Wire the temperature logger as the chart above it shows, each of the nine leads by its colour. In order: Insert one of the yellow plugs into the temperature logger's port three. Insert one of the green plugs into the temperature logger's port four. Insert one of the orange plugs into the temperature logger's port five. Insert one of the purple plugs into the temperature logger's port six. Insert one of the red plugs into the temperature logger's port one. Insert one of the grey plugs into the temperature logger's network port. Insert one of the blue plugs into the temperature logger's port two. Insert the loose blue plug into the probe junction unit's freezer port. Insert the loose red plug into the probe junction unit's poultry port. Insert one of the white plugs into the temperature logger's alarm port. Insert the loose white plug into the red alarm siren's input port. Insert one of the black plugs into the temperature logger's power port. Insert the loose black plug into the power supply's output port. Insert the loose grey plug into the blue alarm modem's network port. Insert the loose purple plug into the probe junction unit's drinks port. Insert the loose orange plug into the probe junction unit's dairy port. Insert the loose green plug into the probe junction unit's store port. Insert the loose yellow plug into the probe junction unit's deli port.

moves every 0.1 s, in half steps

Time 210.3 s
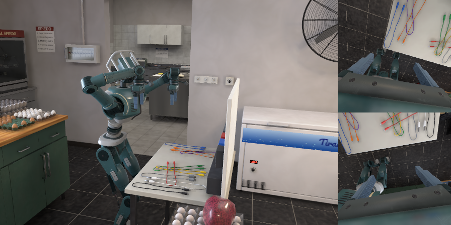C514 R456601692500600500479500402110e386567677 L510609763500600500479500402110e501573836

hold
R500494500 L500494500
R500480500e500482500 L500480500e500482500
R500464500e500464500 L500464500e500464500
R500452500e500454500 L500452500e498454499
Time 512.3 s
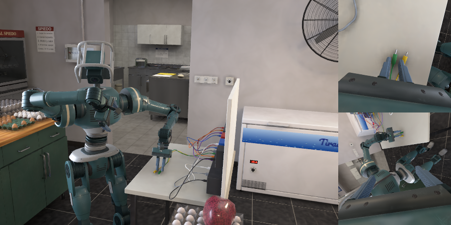C514 R436591583518563576481578440110e355567564 L490688654490594468405500530022e510620743

hold
hold
hold
hold
L501498498
hold
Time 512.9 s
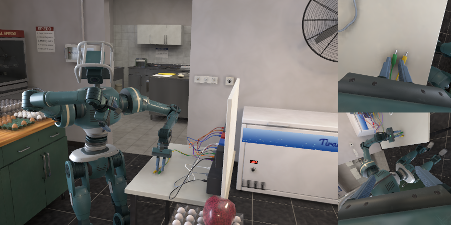C514 R436591583518563576481578440110e355567564 L490688653490594468405500530022e510620743

L504496498
L507498497
L508500495
L505506496
L503510499
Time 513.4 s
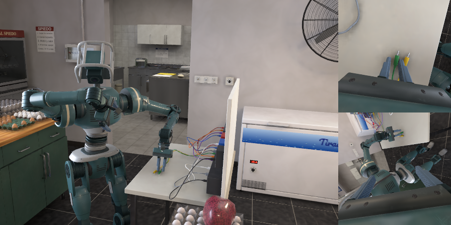C514 R436591583518563576481578440110e355567564 L491688652490594468405500530022e510620743

L499512502
L499512502
L500512500
L500512500
L500512500
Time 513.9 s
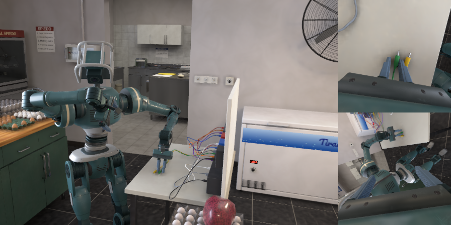C514 R436591584518563576481578440110e355567564 L491690653490594468405500530022e509621743

L500500500
hold
hold
hold
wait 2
L500500500500500500478
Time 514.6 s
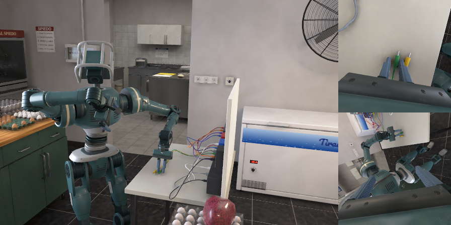C514 R436591583518563576481578440110e355567564 L491690653490594468405500530022e509621743

hold
hold
hold
hold
hold
L502476501
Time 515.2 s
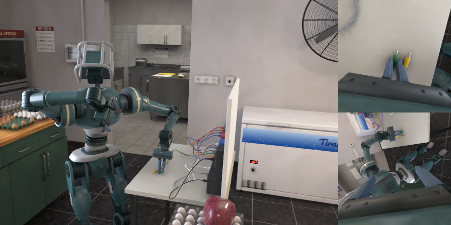C514 R436591583518563576481578440110e355567564 L491690653490594468405500530011e509621743

L505450503499498502500
L516416508500488500500
L530394517500474500500
L546384528500462500500
L558384535500452500500
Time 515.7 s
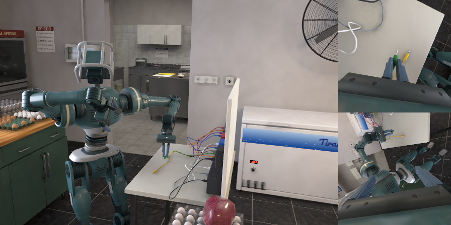C514 R436591583518563576481578440110e355567564 L498668656496594467401500513011e510604749

L564388537500444500500
L568388539500438500500
L563398546500432500500
L564410556500428500500
L579440563500426500500e452440531
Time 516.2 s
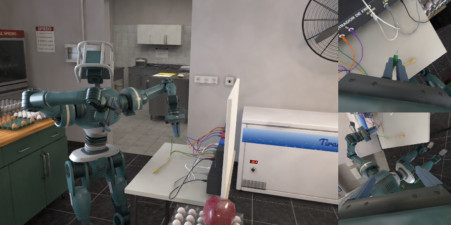C514 R436591583518563576481578440110e355567564 L515640668514594469410499456011e500578760

L595472563500428500500
L612500555503430499500
L623516541503434499500
L628524511501442498500
L627524484501452498500
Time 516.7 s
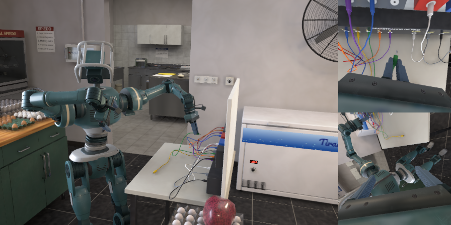C514 R436591583518563576481578440110e355567564 L548639679529594485457499410011e501578758

L624524470501462498500
L613522465501474498500e558662414
L587516468501486498500e538606420
L561506475e525550440
L535504487
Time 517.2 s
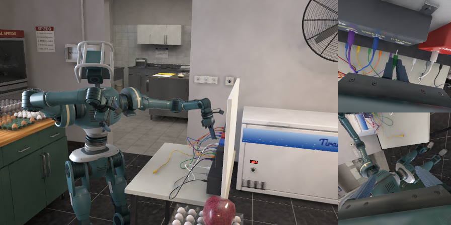C514 R436591583518563576481578440110e355567564 L572643673531595491473499404011e514609740

L514502493
hold
hold
hold
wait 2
L504500498
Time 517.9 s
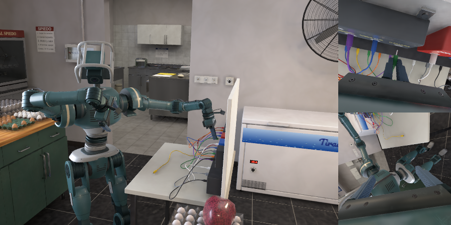C514 R436591583518563576481578440110e355567564 L573643672532594491472500404011e515611738

L508498495
L510498495
L510498495
L511500498
L511500498499500497500
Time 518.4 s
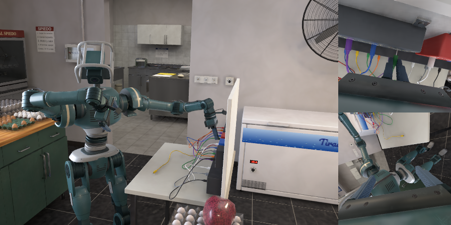C514 R436591583518563576481578440110e355567564 L575643671532594490472500404011e516612735

L511500498
L512500496
L513498494
L514498493
L514498493498502496500
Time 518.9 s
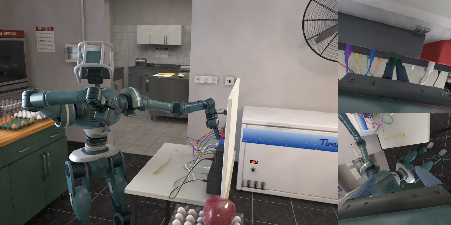C514 R436591584518563576481578440110e355567564 L578643671532594491473500404011e517613733

L516498494497502493500
L519498493
L520498491497500493500
L523498491495500492500
hold
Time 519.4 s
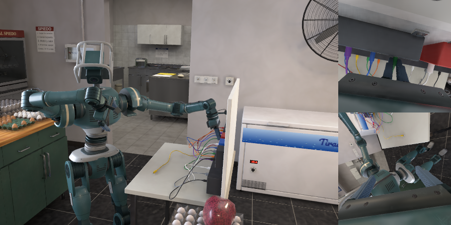C514 R435591584518563576481578440110e355567564 L579643670533594491472500404011e517613732

L519498493497500493500
L513498494496500495500
L508498495498500496500
L504498498498500499500
L502498497
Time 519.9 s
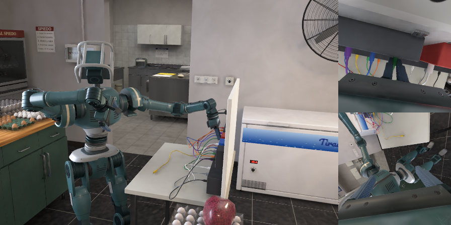C514 R436591584518563576481578440110e355567564 L579643670532594491472500404011e517613732

hold
L502498497
hold
hold
L500500500500500500500
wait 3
L500500500500500500512
hold
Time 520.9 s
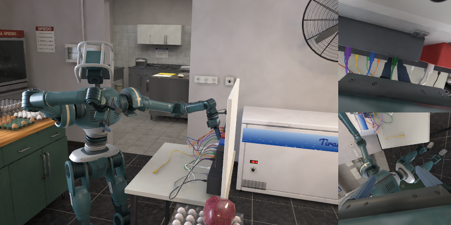C514 R436591583518563576481578440110e355567564 L579643670532594491473500404020e517613732

hold
hold
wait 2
L483486504498502499500
L461472508498506499500
L429468521498518499500
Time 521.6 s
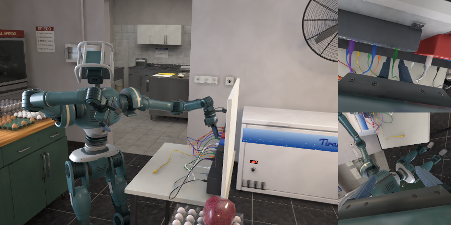C514 R436591583518563576481578440110e355567564 L573639671532594489469499405023e516611736

L402474530500532500500
L385488528502544501500
L379502522502550501500e435354586
L375518513501558503500e431372563
L372530503498566503500e436412547
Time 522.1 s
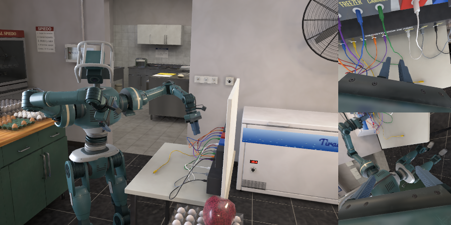C514 R436591583518563576481578440110e355567564 L542639677525594477431501428023e502581758

L377542492498570503500e456452528
L382544484499572502500e475478517
L388550478499574502500e493498503
L397550472499574502500e510514495
L406558461500574500500
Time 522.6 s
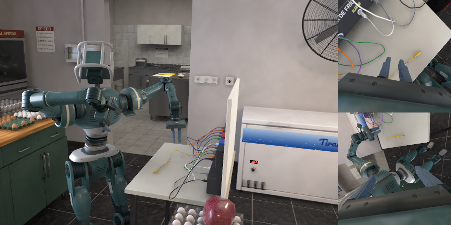C514 R436591583518563576481578440110e355567564 L513652672506594466401501486023e496576762

L417564449500570500500
L416572439501566503500
L411578435502560501500
L410588447500550500500
L416596465500538500500
